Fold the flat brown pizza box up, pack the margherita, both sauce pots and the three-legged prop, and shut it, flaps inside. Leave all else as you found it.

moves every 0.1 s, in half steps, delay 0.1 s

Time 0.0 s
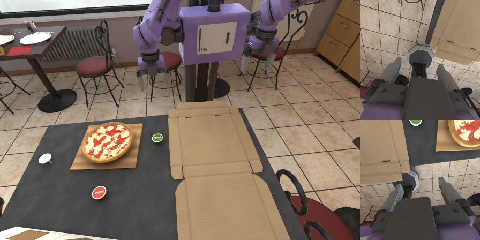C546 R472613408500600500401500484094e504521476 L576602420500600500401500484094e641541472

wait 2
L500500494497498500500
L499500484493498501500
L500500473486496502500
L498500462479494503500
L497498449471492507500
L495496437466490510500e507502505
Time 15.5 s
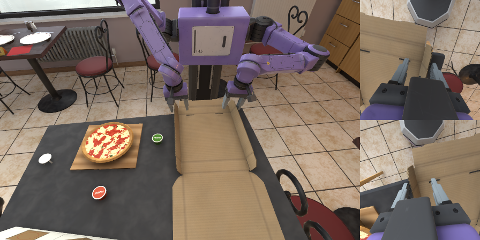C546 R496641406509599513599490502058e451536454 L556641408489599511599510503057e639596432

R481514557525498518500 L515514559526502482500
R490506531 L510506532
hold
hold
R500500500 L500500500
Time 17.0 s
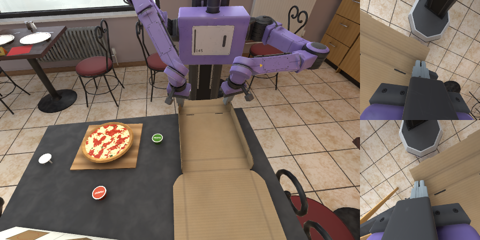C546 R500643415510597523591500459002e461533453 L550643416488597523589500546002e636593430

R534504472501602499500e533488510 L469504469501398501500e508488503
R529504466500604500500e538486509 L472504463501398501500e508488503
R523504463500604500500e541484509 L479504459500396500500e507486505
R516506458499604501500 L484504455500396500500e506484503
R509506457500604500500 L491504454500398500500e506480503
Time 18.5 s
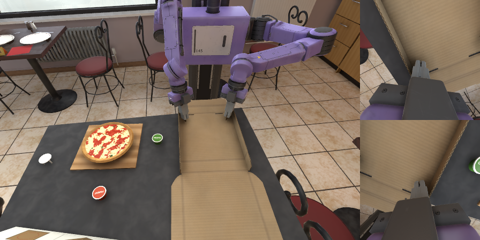C546 R501643392512596476412500453002e493528461 L551642394489596475409500542002e636578431

hold
R500506500503498500500e488500495 L500506497503502500500
R510508508503466500500e458498489 L490506504503532500500
R522508518503434500500e431496484 L478506512503566500500
R528508526503408500500e419500482 L471506521503592497500
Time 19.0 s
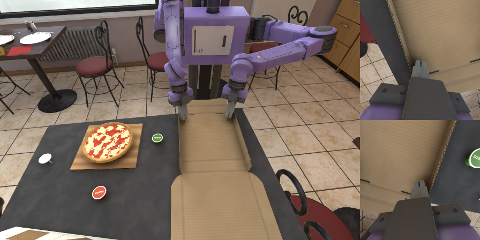C546 R503643393514597478418499443002e490527460 L550642394486596477415500552002e637579431

R527506533503398500500e417504480 L472506528503602497500
R522506537501396499500e423508480 L476506533503604497500
R516506539501396499500 L481506536501604499500
R511506542501396499500 L487506539501604499500e501532499
R504506540501402499500 L492506539501598499500e503532500
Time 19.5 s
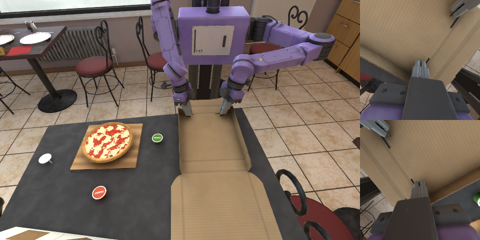C546 R508643400525597494479499402002e474528457 L544643401475597493474501596002e638585430

R500506527501430499500 L496506528501570499500e499524499
R498506513 L499506514e500510500
hold
hold
hold
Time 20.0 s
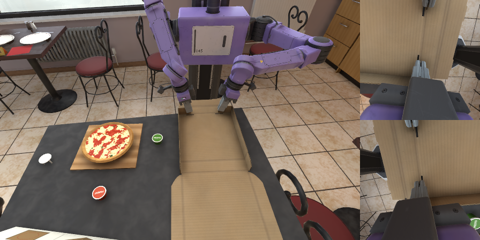C546 R508643404525597502509500400002e469529456 L544643405474597501504500600002e637587430

R499506499500498500532 L501506499500500500540
L501506499500500500540
L501506499500500500540
L499500499501500501540
L500498500500500500540
L500498500500500500523
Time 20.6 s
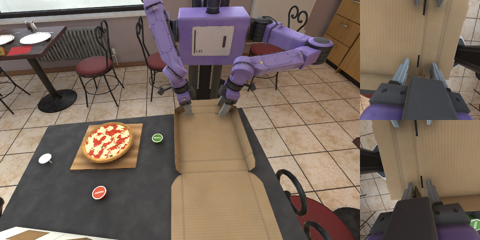C546 R508643404525597502510500400034e469530456 L544643405474597501504500600071e638588430

L500500500
hold
R499494499 L500496500
R497460497503506500500 L503476503500496500500
R493424490506516500500 L504454504501488499500
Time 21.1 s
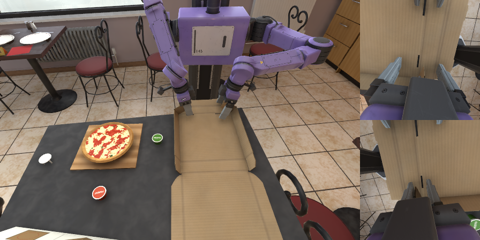C546 R508643404525597502510500400034e469529457 L544643405474597501504500600094e637587430

R487420477510540502500 L508438509502478496500
R479444465514562501500 L513436515503466494500e508454509
R473476452520582501500 L519448521503452492500e511454512
R468494443523592501500 L523466522506438489500e508454512
R465502440524598503500 L527482527508428488500e504450513
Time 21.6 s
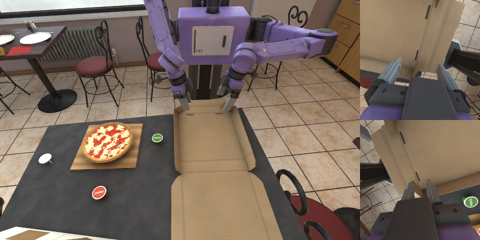C546 R505631399526597502478507403034e472526461 L546632407477597498486499599094e639579432

R463502441524598503500 L530490530508424488500e502450514
R465500443524598503500 L531496534506420486500e499450514
R465500443524598503500 L528502540506420486500e495452512
R468502443524596503500 L522516545506420489500e492458510
R467508446523592501500 L514530552506420492500e488464505
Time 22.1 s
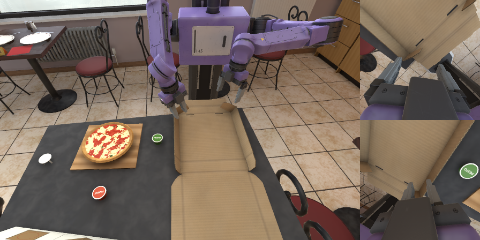C546 R497631386525597501419521445034e480530454 L552630414489599493434498575094e640569435

R478522455518576500500 L507548561503420494500e483472499
R489540470513556496500 L499562571500420497500e471478491
R504562483507530493500 L494576580497422500500e460484485
R510570493503514492500 L492580580499426501500e452486479
R510554499 L493560558499448501500e460492482
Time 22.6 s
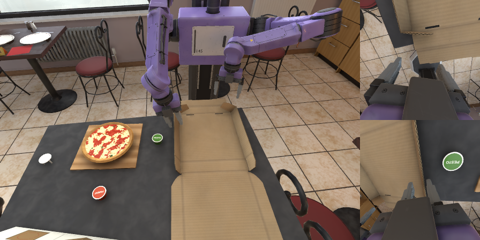C546 R493637377526596501404527496034e482537446 L553640427498600491403501525094e635563434

R506528500 L497532530
L500508508
hold
hold
R500500503500500500466 L499522499497498500500
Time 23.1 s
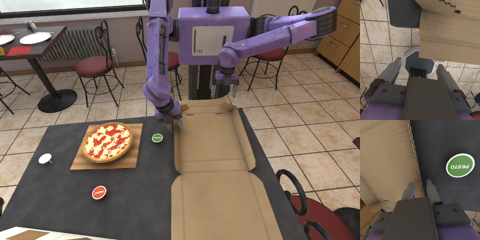C546 R495644377529596501404529498034e482540443 L553648435500599490400500503094e630561432

R498500504 L497544497494494500500
R498498507 L497562497493492501500e476528479
R495502507 L499560493491492502500e480530481
R491510505498500504500 L499544484493496501500e489526485
R489518502500500508500 L500520473493498501500e500514494
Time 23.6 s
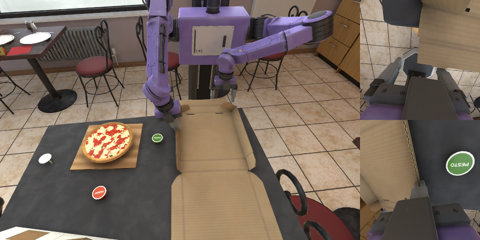C546 R494643378529596501404529498002e481539444 L552657434500599485400500498094e626566428

R489520502 L501486472494502503500
L501458472494506503500
L502440463494512503500
L507440454493518504500
L510446442494524505500e556500530
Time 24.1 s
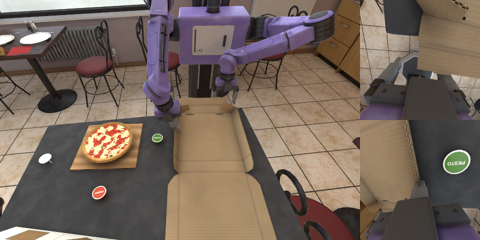C546 R493643378527596499404527500002e482540444 L553652429498598481400498503094e631563432

R497520503501494504500 L513456437497528506500e559518527
L513466437504532507500
L512476441507536510500
L508482449511536515500
L507488456512536516500
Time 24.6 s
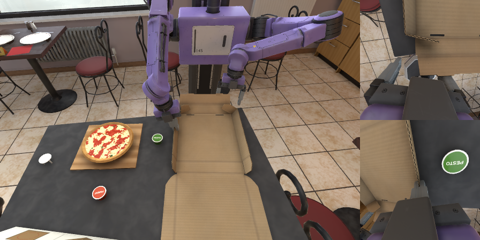C546 R493643378527596499404527501002e482539444 L555644418487598483404492528094e643568437

R500520503501494507500 L503488462516536518500
R501520501502494511500 L499488463517534519500
R504520502502494520500 L488482463519532524500
R507518502501494526500e551508503 L479480462520526525500
R511518503501494531500e555508504 L471476459521520527500
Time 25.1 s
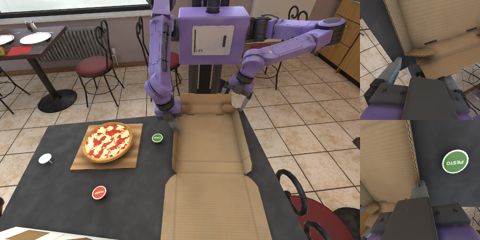C546 R493643378523597499403523501003e485539445 L555641411472596497415477548094e648574440

R513518502501494534500e552508504 L468476453520512525500
R514518504500494527500e541508504 L472480448516502518500
R513516502500494518500e527508500 L478488442511492509500
R511510503e506502500 L481502439504484496500
R508504503e492496500 L482512441498482486500
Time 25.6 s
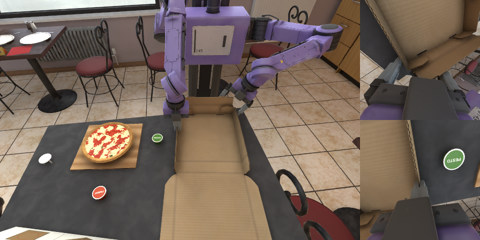C546 R495643378500600499400500501003e496540447 L550637401459590513423458549094e643578435

R507502505e489496499 L488512457495486486500
Re490496501 L490510471
hold
hold
hold
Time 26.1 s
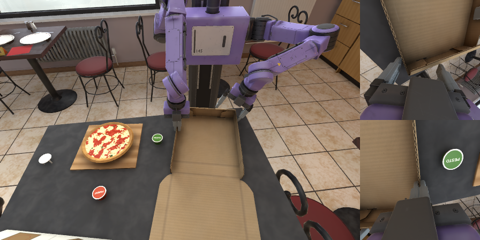C546 R494643378499600499400499501005e495540447 L549638394464593509418464544094e639576433

R511502503
hold
R513502499 L496508496497494500500
R514502495e486502494 L496510496497492500500
R515502489e482504489 L496512496499488499500
R515502487e479504489 L494512497500486500500
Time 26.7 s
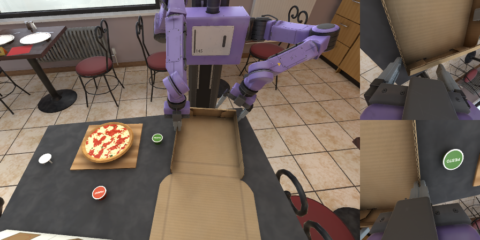C546 R494643377499600500400499501005e495540446 L549638394464593508417464543094e639576433

R515502487e479506489 L496514498500486500500
R513502488e479506489 L496514498500486500500
R512502486e479508489 L497516500500486500500
R512502486e481508488 L497516500501486499500
Re483506491 L497516500
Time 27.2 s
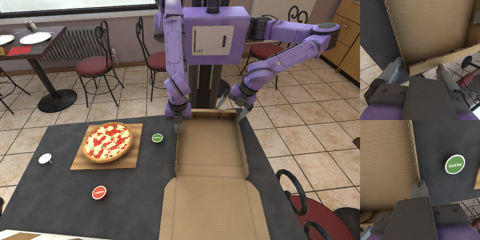C546 R496643375499600499400499501003e491541444 L549639394463593505414464536094e640576433

R509502495
L497514500500498497500
R507502499501494499500
hold
hold
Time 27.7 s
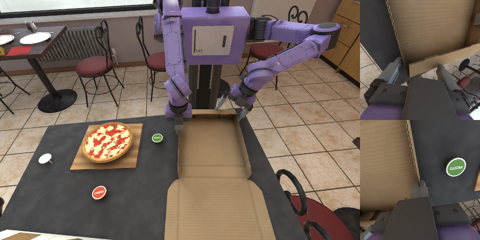C546 R496643373499600499400499500002e490542443 L549639394462592503413463532094e641576434

hold
hold
R506502500500494497536
hold
hold
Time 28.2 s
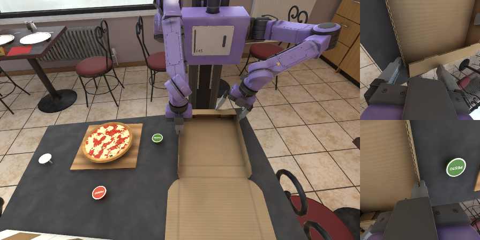C546 R497643373499600500400499500019e490542443 L548639394462592503413463532094e641576434

L499510501
R499488499
R498448504
R499416511500490500500
R507418526500466500500
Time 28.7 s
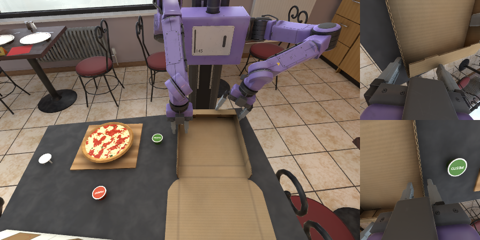C546 R497641373500600499400500498038e489541444 L548639394462592503413463532094e641576434

R515446538503438500500
R523478547503414500500
R527494551503402500500
R530502554500396500500
R531502555500396500500
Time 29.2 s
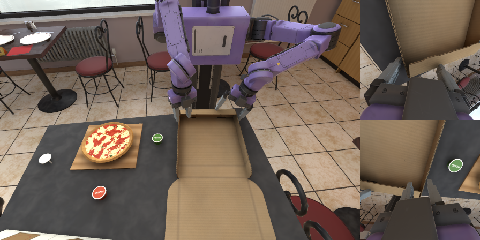C546 R501629383500600500415500448038e484531453 L548639394462592503413463532094e641576434

R533504554500396500500
R531504553503396500500
R531504553503394500500
R527502548501404499500
R518502532500436500500
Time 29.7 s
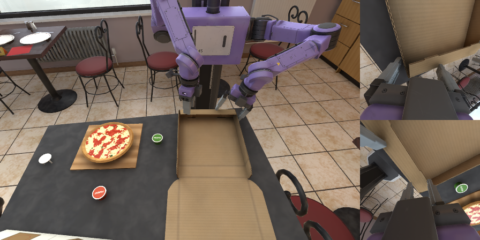C546 R507630394500600500469500405038e477529456 L548639394462592503413463532094e641576434

hold
hold
hold
hold
hold
hold
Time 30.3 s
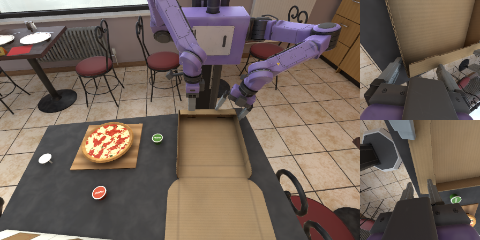C546 R510630398500600500497500400038e474528457 L548639394462592503413463532094e641576434

R497502497
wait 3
R497518497
R499534496
R497548497503500500500 L499506501
R499546499507498499500 L499502501
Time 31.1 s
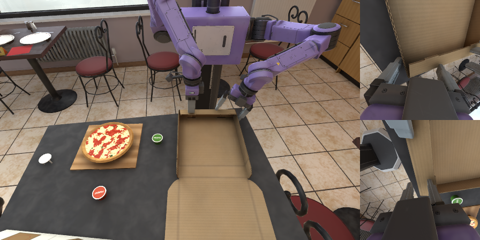C546 R509634397500600500497500400039e475530455 L548640394462593503413463532094e641576434

R498548507513498499500 L499488501
R499548511517500498500 L500474500e501496501
R499550517521500500500 L500464500e503494503
R499550517524500500500 L500464500e504492504
R499540514 L499474499e500488503
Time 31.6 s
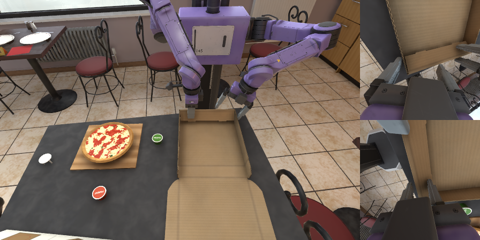C546 R509643399500599511497511401038e475536448 L548635394463593503412464532094e641574434

R498524507
hold
R498518504503500500500
L500502497
R500518503503500500497
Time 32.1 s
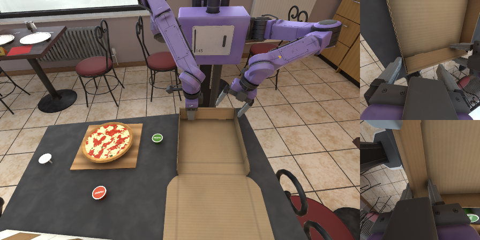C546 R509644399501599515497515401039e474537446 L548633394463593503412464532094e640573434

R500518503500500500496
R499518501500500500509
hold
hold
hold
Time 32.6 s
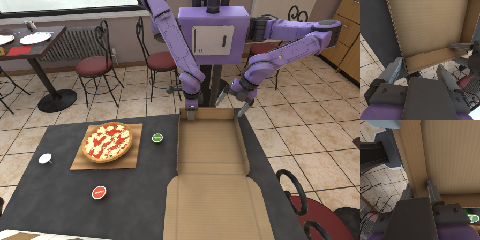C546 R509644399501599516497516401039e474537446 L548633394463593503412464532094e640573434

L499502496
hold
hold
L499502496
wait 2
R499516501500500500490 L496500498495528494460
R499516501500500500490 L492500500488556487460
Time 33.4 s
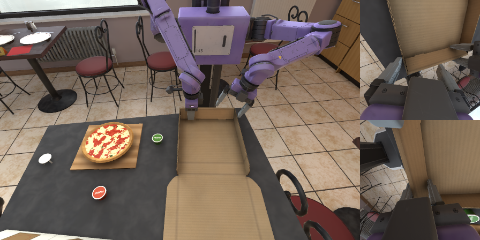C546 R509644399501599516497516401036e474537446 L549633394464593504413465534088e640573434

R500518500500500500490 L486500499484578482460e455500474
R500518497500500500490 L486502496483582481468e452502473
R499518496500500500490 L490502495483584481500e455502476
R499518496500500500490 L492500494481584479500e453498478
R499518496500500500490 L490500492483584478500e452498479
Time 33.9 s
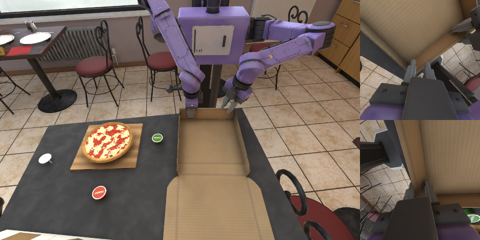C546 R509644400501599515497515401026e474537446 L546633395481598508446483582023e630573428

R499518496500500500490 L489500491483582478500e454500482
L489502491484582479500e460502485
L489500491484578482500e465500488
L492500491488556487500e476500492
L496502493
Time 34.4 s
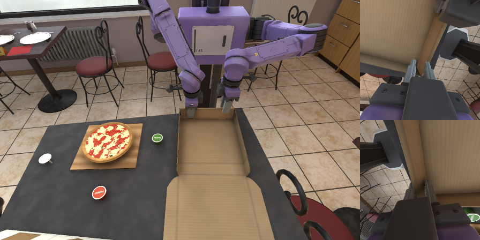C546 R509644400501599514497514401026e474537447 L544632394498600502496498600023e623573426

hold
hold
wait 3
L499504493
L500504492
hold
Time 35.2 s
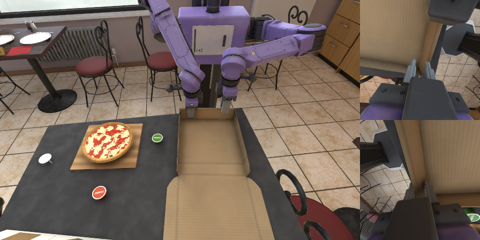C546 R509644400501599514497514401025e474537447 L544632394500600500503500600023e622573425

hold
hold
L499510511510500499524
L500518527520500498500
L499538528523500498500
L498556515518500500500
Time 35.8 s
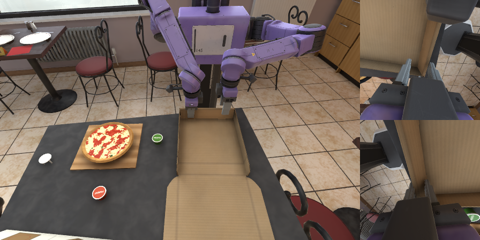C546 R509644400501599514497514401025e474537447 L544633397500600506503494600048e621574425

L498570504514500501500e492540491
L500570500511500501500e492544491
L501550499508500500500
L500526497
hold
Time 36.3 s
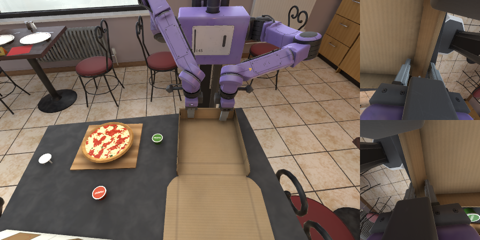C546 R509644400501599514497514401025e474537447 L544645399500599515503485599047e620581423

hold
L499504493501500499460
L500504494501500499460
L500504494501500499466
R499520499506498500490
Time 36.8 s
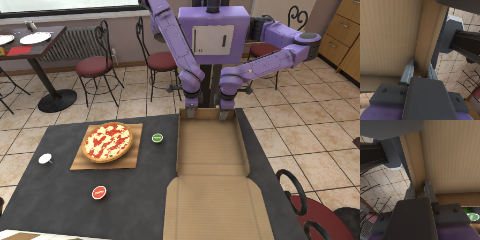C546 R509643400501599513497513401023e474536447 L544646399500599514503486599029e620581423

R500520497506498500490
R500520497506498500490
R499522499506500500491
R497522497506500500493
R497522497503500500494
